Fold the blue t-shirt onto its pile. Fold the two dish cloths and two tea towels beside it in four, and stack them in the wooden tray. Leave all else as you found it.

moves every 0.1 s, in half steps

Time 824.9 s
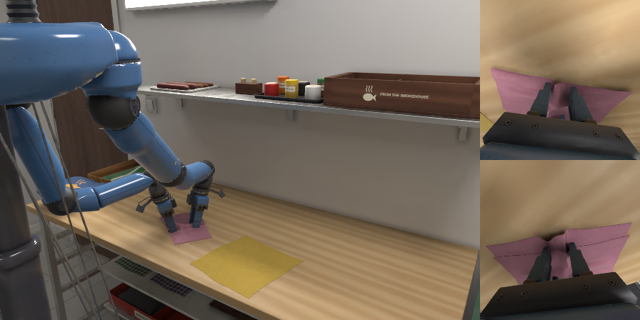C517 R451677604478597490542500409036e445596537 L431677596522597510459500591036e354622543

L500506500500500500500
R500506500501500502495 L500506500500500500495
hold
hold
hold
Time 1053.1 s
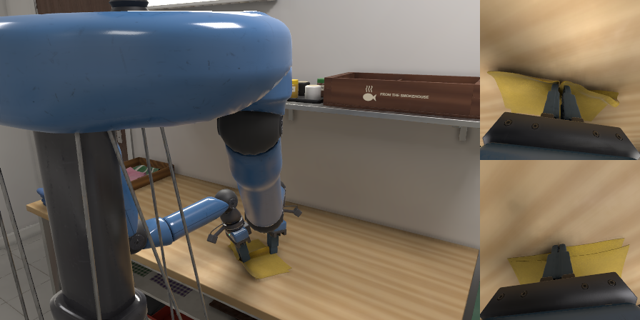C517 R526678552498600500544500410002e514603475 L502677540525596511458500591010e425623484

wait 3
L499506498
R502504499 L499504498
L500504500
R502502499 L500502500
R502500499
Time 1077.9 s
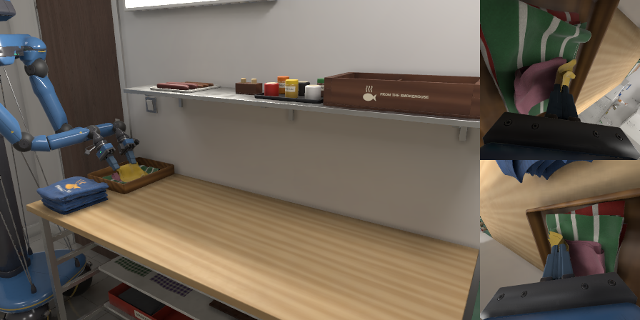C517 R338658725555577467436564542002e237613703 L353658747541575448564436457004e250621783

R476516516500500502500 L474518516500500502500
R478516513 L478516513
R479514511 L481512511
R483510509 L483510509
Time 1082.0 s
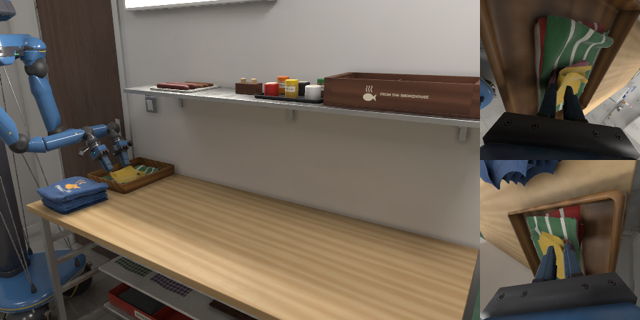C517 R325662734553579469434561543018e231615704 L341663757539577450565438456018e238623786

R479472511 L480472513
R480468513 L480468513
R480464513 L482464513
R483464511 L483464511
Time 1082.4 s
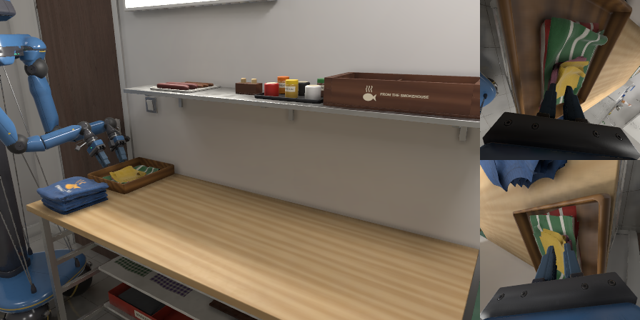C517 R321655737553579469434561543018e229616704 L336656760539577450565438456018e235623786

R487466508 L485466508
R491474505 L491474505
hold
R500498500
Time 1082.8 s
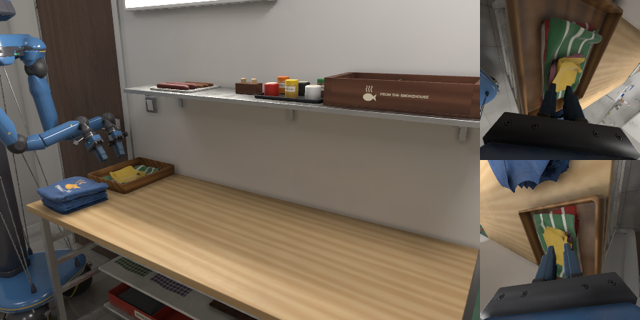C517 R319650738553579469434561543018e228616705 L334650761539577450565438456018e234624786

hold
L500498500
R498496498500500500503 L498496500500500500503
R493490497 L496490503502498500500
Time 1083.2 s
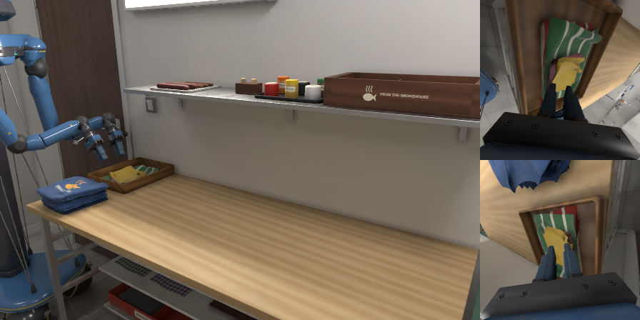C517 R319649738553579469434561543018e228616705 L334650761539577450565438456018e234624786

R489484494502500500508 L496484503502498500508
R484478488502500502500 L494478503504498501500
R479472481503498504509 L495470505506496501517
R474464476503498504500 L493464507506496501500
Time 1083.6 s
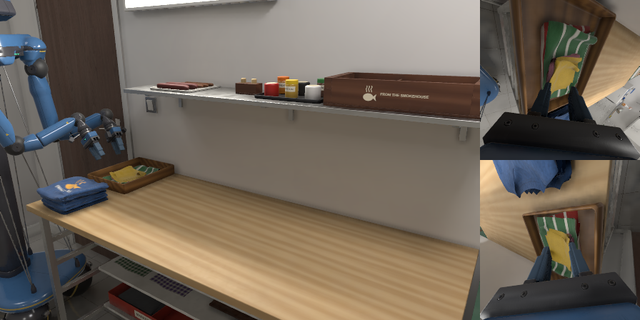C517 R315645736552580470433560544035e226617703 L333645762540579453566440455035e234624786

R467462469503500504510 L493462509506496501510
R464462465505500503500 L494464511506496501500
R464466461504500501510 L495466509506496501511
R461466457502500502500 L495466509508496501500
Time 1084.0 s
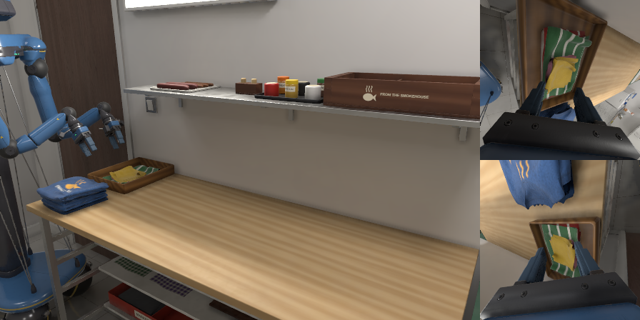C517 R306635727550582473431557545055e221620697 L332636764541582459568443454056e236623786

R458468450503498504512 L497466509508498501511
R455468444505498503500 L497468509506498501500
R455472442505500503508 L497472509506498501508
R460476447 L499476508506498501500
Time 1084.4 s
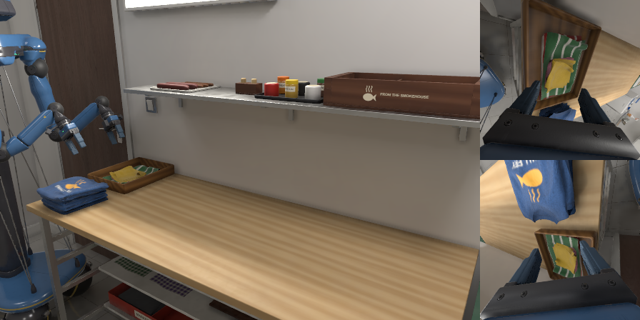C517 R298629716549584477429554546076e214622690 L331630766541584464569446453075e239623786

R467482458500500502504 L501480506504498501505
R477488469 L501486504
R487492480500500502500 L501492504
hold
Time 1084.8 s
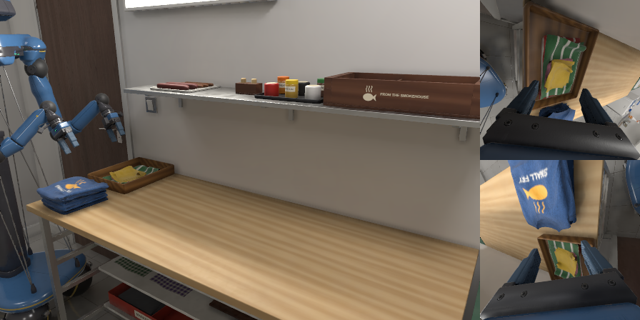C517 R292626709548585478429552546080e210623687 L331627767541585466570447452080e242622786

R498500498500500500500
R500500500
hold
hold
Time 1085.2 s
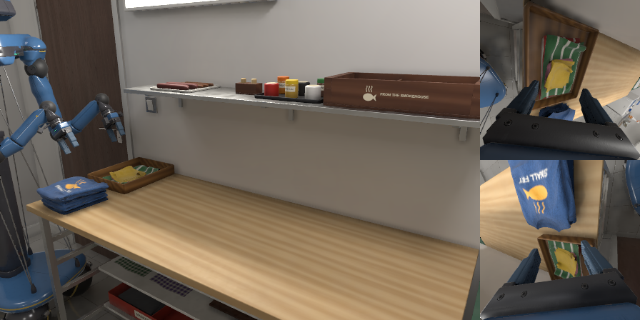C517 R292626709548585478429553546080e210623687 L331627767541585466570447452080e242622786

hold
hold
hold
hold
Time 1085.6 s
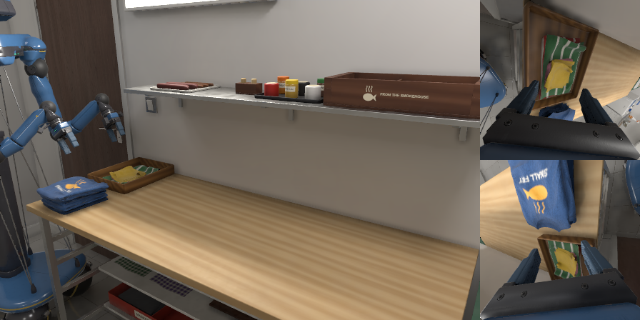C517 R292626709548585478429553546080e210623687 L331627767541585466570447452080e242622786

hold
hold
hold
hold
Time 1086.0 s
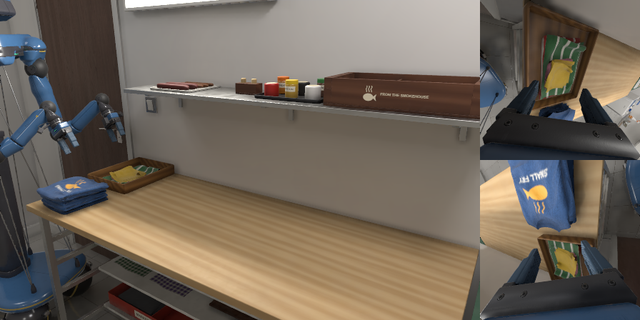C517 R292626709548585478429553546080e210623687 L331627767541585466570447452080e242622786

done
